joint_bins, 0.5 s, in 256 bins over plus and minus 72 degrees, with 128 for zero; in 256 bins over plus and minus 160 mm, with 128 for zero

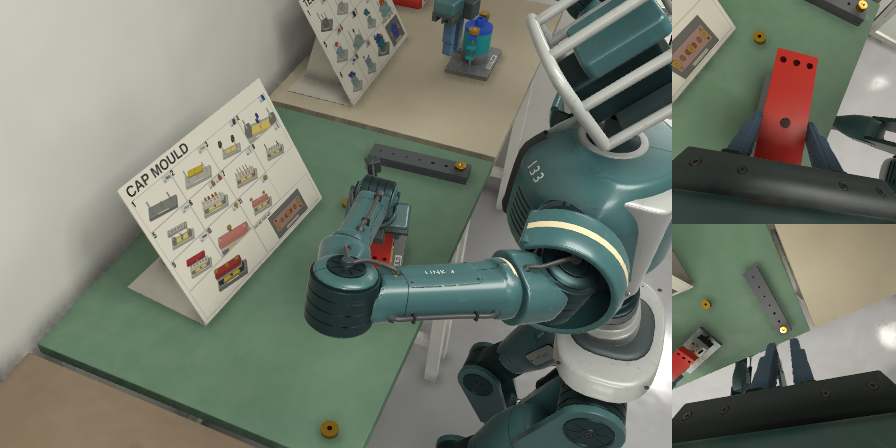R joints 133 72 -106 104 -71 111 -134, 380 -380 302, 0 0 -100, -22 -98 0, 18. L joints 106 42 -112 126 88 -42 9, 375 31 127, 14 -51 -85, -97 -25 -1, 56. Torso joints 399. Base. Camera 61 967 1046, 29 -68 -68, -92 -40 1

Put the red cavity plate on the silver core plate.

128 128 128 128 128 128 128 41 125 128 126 128 123 130 130 107 128 128 128 128
